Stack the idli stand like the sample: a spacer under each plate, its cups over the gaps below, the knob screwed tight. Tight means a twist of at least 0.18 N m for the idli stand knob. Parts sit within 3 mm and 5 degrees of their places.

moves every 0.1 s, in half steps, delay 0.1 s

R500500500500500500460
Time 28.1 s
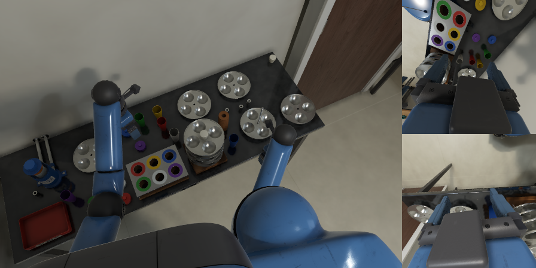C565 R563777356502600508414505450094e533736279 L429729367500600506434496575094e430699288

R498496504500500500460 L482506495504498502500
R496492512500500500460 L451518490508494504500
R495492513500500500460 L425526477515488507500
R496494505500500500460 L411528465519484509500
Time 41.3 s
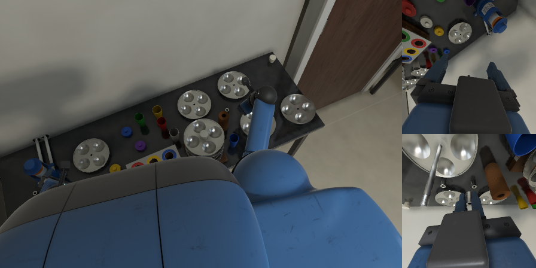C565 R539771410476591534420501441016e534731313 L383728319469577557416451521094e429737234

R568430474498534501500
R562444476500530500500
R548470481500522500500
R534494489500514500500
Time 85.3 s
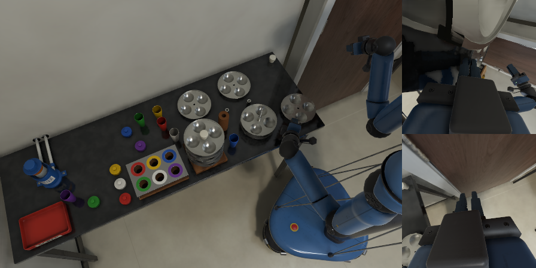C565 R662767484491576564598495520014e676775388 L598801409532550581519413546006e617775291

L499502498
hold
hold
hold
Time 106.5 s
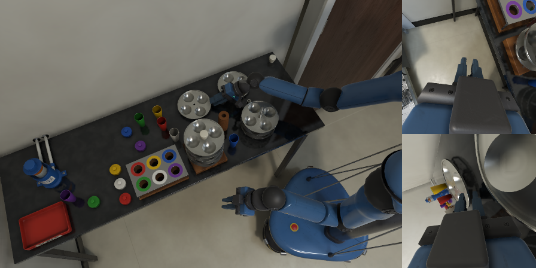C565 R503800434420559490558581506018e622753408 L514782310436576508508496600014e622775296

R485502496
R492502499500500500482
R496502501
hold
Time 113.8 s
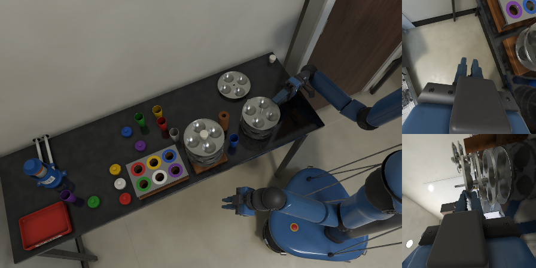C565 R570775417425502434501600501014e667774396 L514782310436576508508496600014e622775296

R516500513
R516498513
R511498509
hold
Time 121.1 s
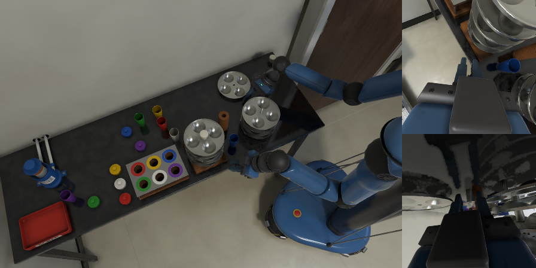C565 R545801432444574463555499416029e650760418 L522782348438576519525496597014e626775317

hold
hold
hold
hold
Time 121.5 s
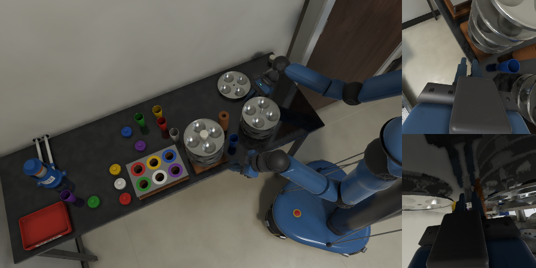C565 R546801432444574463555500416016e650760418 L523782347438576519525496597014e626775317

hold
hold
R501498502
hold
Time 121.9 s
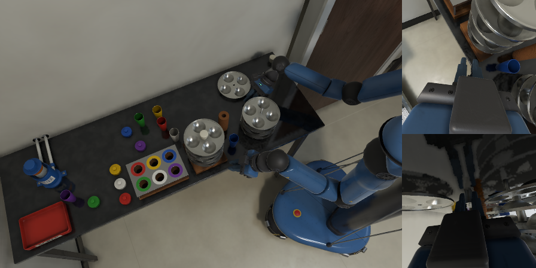C565 R546801432444574463555500416016e650760418 L522782348438576519525496597014e626775317

hold
hold
R501468502
R500432503500502500500
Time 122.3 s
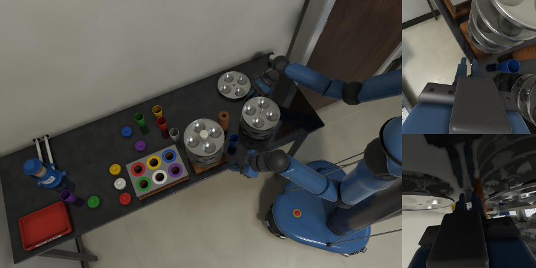C565 R546798433444574463555500416016e650760418 L522782348438576519525496597014e626775317

R498408501500504500500
R498398497500506500500
R500396490499506498500
R505400479499506498500
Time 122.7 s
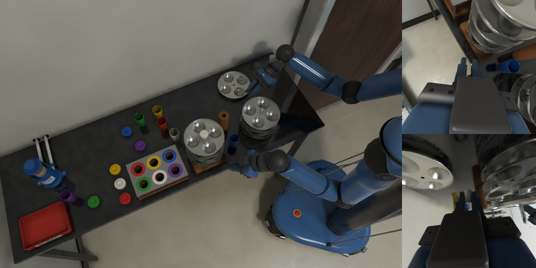C565 R546774432443575466551500414016e647758419 L522782348438576519525496597014e626775317

R511408460500506500500
R518420443500506500500
R526434426500506500500
R529448416500506500500
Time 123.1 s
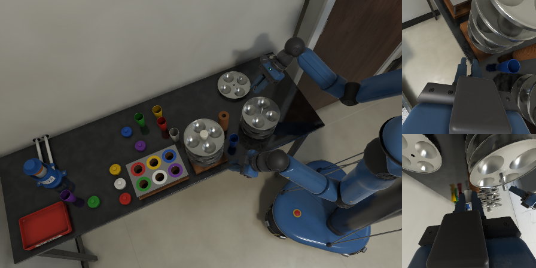C565 R550758418441575469546500411016e646759414 L522782348438576519525496597014e626775317

R524464417500506500500
R519480426
R511502450499502498500
R504520475
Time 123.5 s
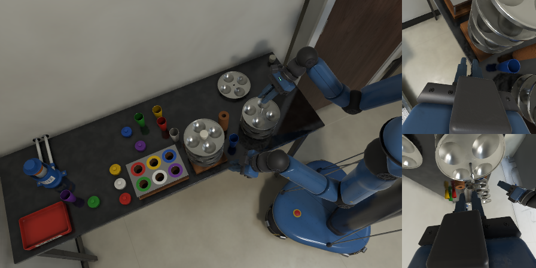C565 R554755405440575471543500410016e648762407 L522782347438576519525496597014e626775317

R500520490
R500512497
R500506500
hold
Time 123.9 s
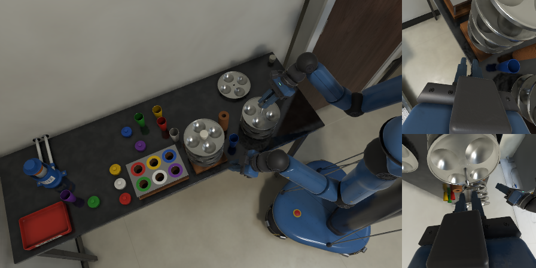C565 R554758404441575471543499410016e650763406 L522782348438576519525496597014e626775317

hold
hold
R500504500
R502510499500500503500
R502516499
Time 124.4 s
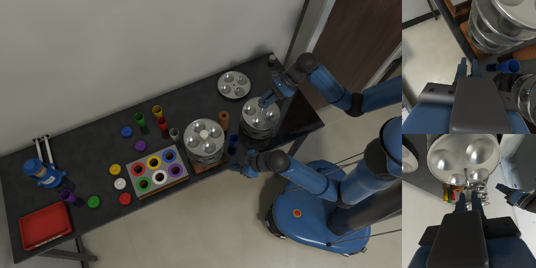C565 R554758404440575471543500410016e651763406 L522782348438576519525496597014e626775317

R500520500
R500528500
R500532500
R500534500
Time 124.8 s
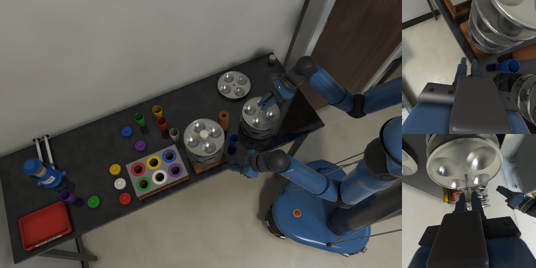C565 R554765404440574471543500410016e654765405 L522782348438576519525496597014e626775317

R502532499
R502526499
R500520500500500500518
hold
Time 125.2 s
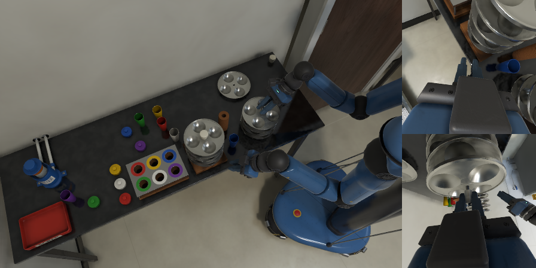C565 R554770404440574471543500410016e657766404 L522782348438576519525496597014e626775317

hold
hold
hold
hold
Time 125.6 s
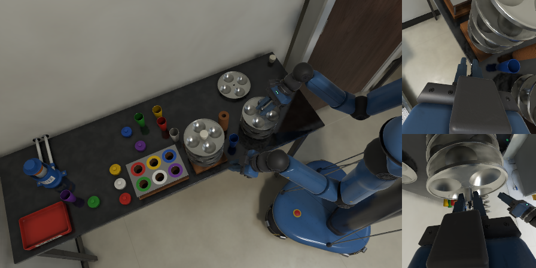C565 R554771404440574471543500410034e657766404 L522782348438576519525496597014e626775317

hold
hold
R513472508504498502500
R523444515506494505500
R521438527514488512500
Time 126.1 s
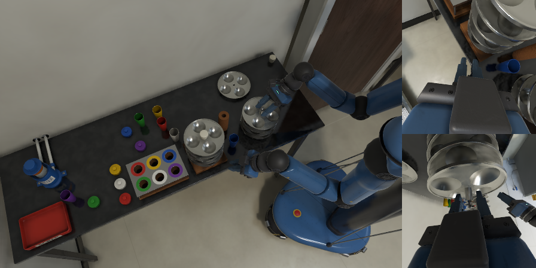C565 R556767405439574471544502410034e656766405 L522782348438576519525496597014e626775317

R514450537522482517484
R504474551525480519500
R499500562527480520500
R497518566527482520500
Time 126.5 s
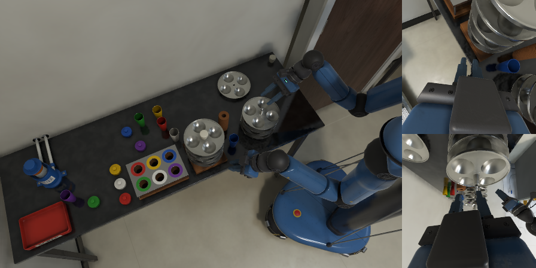C565 R558759414433570474554522419026e658766409 L522782348438576519525496597014e626775317

R496526564528482519500
R497530561530482518500
R498530560530484518500
R498530560530486518500
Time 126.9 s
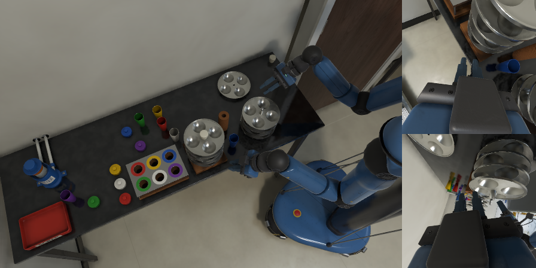C565 R557764428427565479560546435018e662768411 L522782348438576519525496597014e626775317

R497530558532484517500
R497530558532484514500
R498532560532486514500
R497532558532488514500
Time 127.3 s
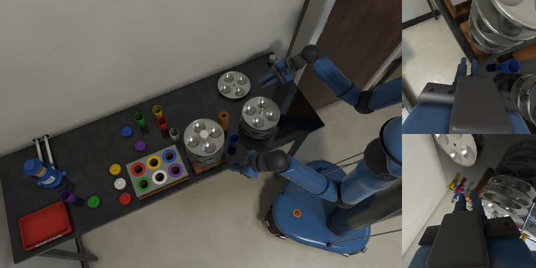C565 R556772443421559486559569458018e666769413 L522782348438576519525496597014e626775317

R498532556534488513500
R498536553535488512500
R497540548535488512500
R498544538532490511500
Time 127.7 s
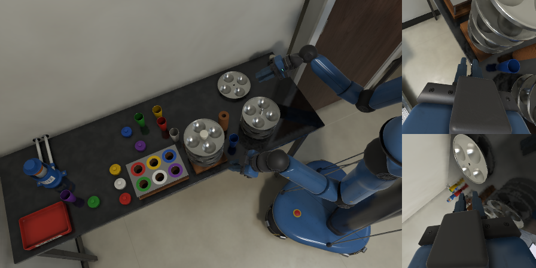C565 R556779453417555492555581480018e668769414 L522782348438576519525496597014e626775317

R498544528530492511500
R500536517523494505500
R500528507515496504500
R501520502
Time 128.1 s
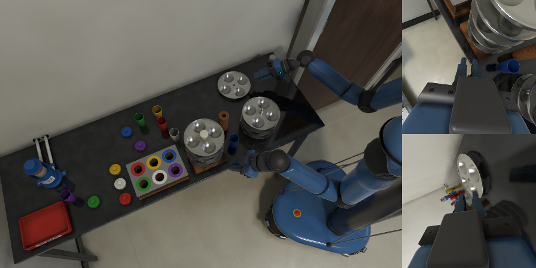C565 R555788459414550497550586500018e670770414 L522782348438576519525496597014e626775317

R500512500503500500500
R500504500
hold
R500500500
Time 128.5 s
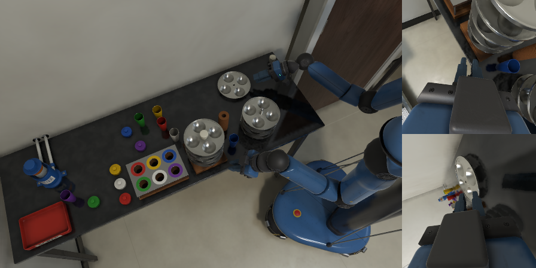C565 R555790459413550498550587502018e670770413 L522782348438576519525496597014e626775317

hold
R500502500
R497516500
R494532499
R490540500
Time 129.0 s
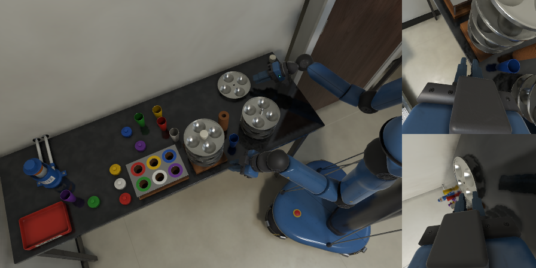C565 R554795459413550498550587502018e670770413 L522782348438576519525496597014e626775317

R487540499
R480528499
R476516500
R477506499
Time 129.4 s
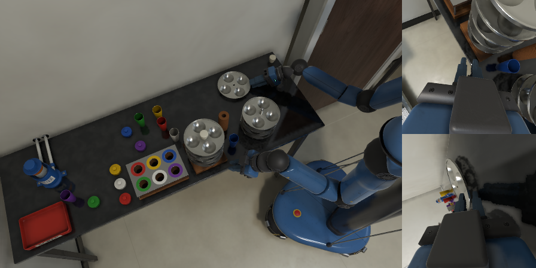C565 R550800459413550498550587502018e667769415 L522782348438576519525496597014e626775317

R483502497
hold
hold
hold
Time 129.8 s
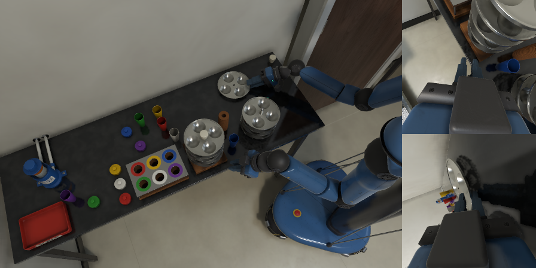C565 R548800459413550498550587502018e665768415 L522782348438576519525496597014e626775317

R497502500500500500482
hold
hold
R498502501
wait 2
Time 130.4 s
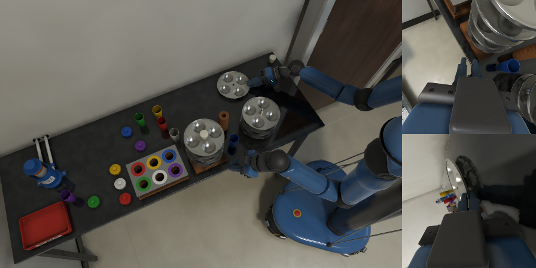C565 R548801459413550498550587502006e665768415 L522782348438576519525496597014e626775317

hold
hold
hold
hold
R500488500499500506500
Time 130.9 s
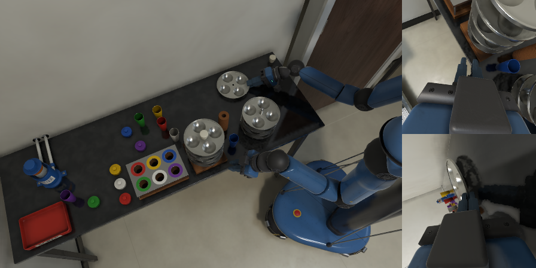C565 R548801459413549498549587501006e665768415 L522782348438576519525496597014e626775317

R500474500499500513500
R500462500501500519500
R498454501500500524500
R500450500500500527500
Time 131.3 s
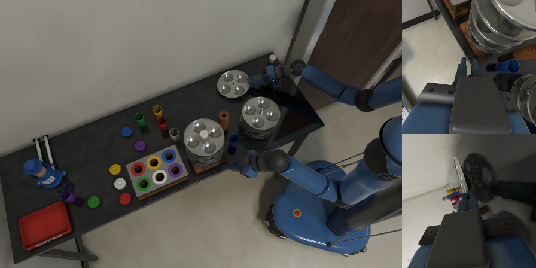C565 R548794459407537497537593501005e668769414 L522782348438576519525496597014e626775317

R500446500499500530500
R499444498500500532500
R500446497500500527500
R508442484498502518500
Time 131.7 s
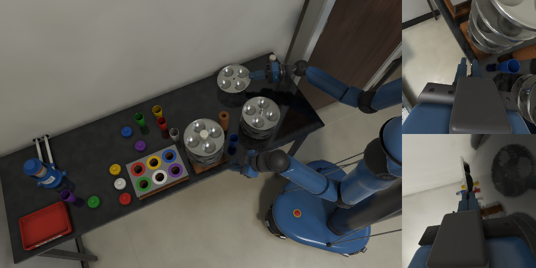C565 R548782458401517497517599501005e670770413 L522782348438576519525496597014e626775317

R516438464500502510500
R526440440500502507500
R535442421500504507500
R541450410500504507500
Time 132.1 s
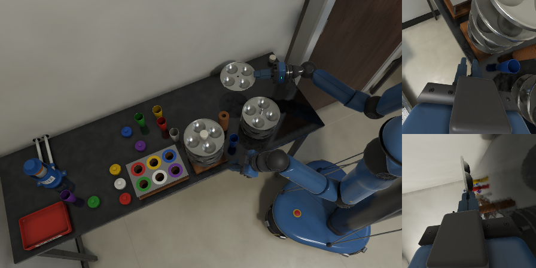C565 R553769447401511500511599500005e679773405 L522782348438576519525496597014e626775317

R543456408501504509500
R546460409500504510500
R546462409499502508500
R545464407500502507500
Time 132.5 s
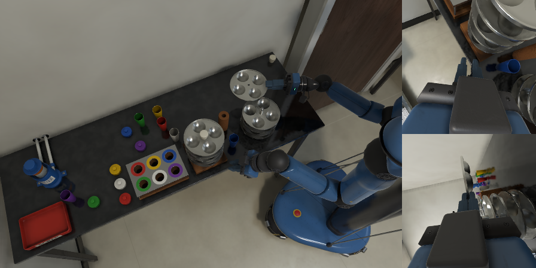C565 R563761427400506503506600500005e694775395 L522782348438576519525496597014e626775317

R543468408500504507500
R538476412500502507500
R531486422500502507500
R520504445
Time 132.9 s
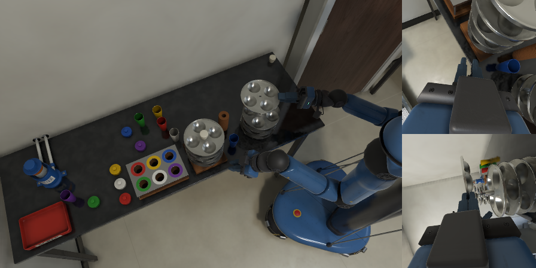C565 R573756406400501506501600500005e707774393 L522782348438576519525496597014e626775317

R512518465500500503500
R506520484
R501512494
hold
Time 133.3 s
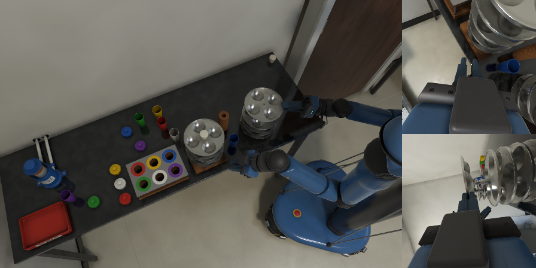C565 R574759403400500506500600500005e711774394 L522782348438576519525496597014e626775317

R500502500501500502500
hold
hold
R498504501499500498500
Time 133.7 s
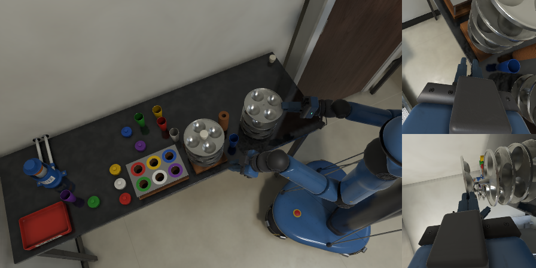C565 R574759403400500506500600500005e711774394 L522782348438576519525496597014e626775317

R498510501499500496500
R500514500499500496500
R500512500499500496500
R500510500
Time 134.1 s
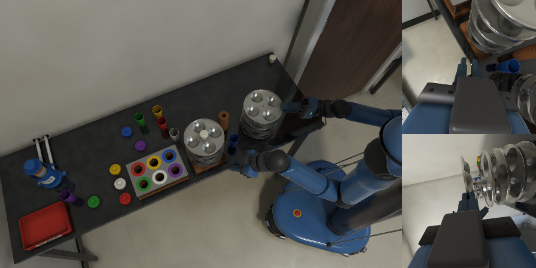C565 R573762403400504506504600499005e710774394 L522782348438576519525496597014e626775317

R500506500
R500506500
hold
R500502500
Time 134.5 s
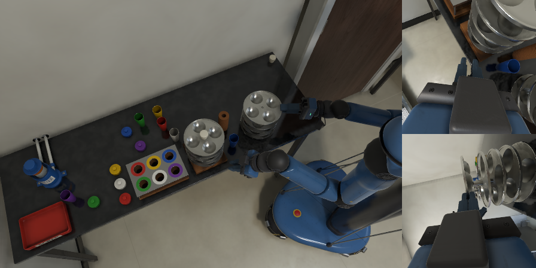C565 R573764403400504506504600499005e711774394 L522782348438576519525496597014e626775317

R502502499
hold
R503500500
R503502500
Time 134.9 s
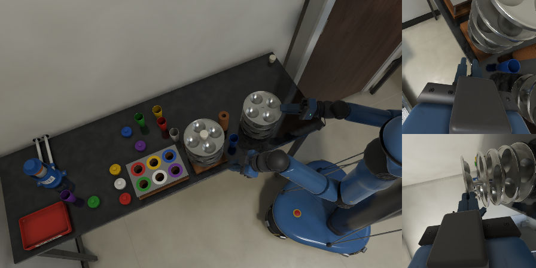C565 R574764403400504506504600499005e711774394 L522782348438576519525496597014e626775317

R501502502
R500506500
R500506500
R500504500
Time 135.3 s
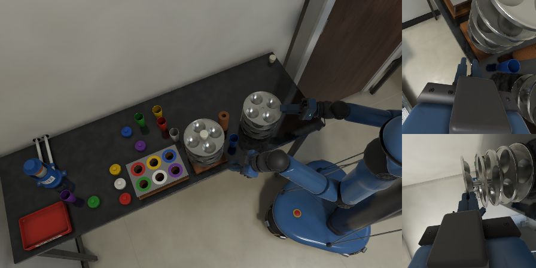C565 R574765403400504506504600499005e711774394 L522782348438576519525496597014e626775317

hold
hold
hold
R499498498499500488500
R499498498498500480522
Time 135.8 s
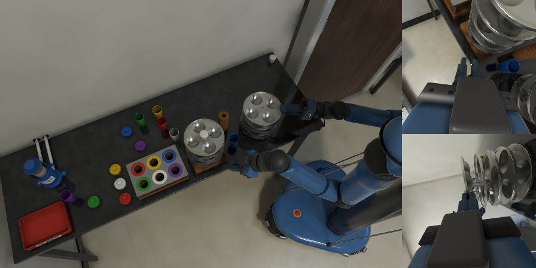C565 R574766403400506506505600499005e711774394 L522782348438576519525496597014e626775317

R500496500498500484500
hold
hold
hold
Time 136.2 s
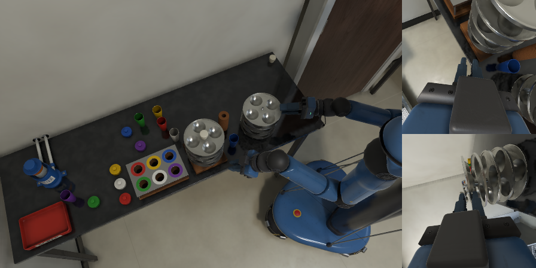C565 R573765403401515506515599498027e709774394 L522782348438576519525496597014e626775317

hold
hold
R506500498
R513500498
R520498498
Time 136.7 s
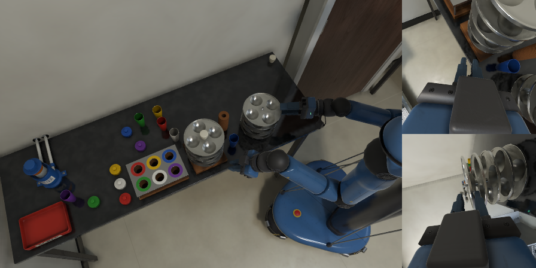C565 R574765403401515506515599498027e711774394 L522782348438576519525496597014e626775317

R522498499
R514500500
hold
hold
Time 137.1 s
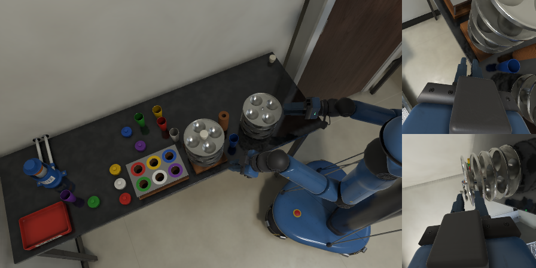C565 R578765403401515506515599498027e714773394 L522782348438576519525496597014e626775317

hold
hold
R504484519504500495500
R506472540508500490500
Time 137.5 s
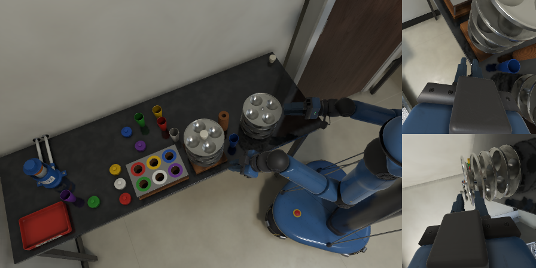C565 R578765403401516506516599499027e713773393 L522782348438576519525496597014e626775317

R505482555512498482500
R503502564516494471525
R501514568520492469500
R500518566520492469500
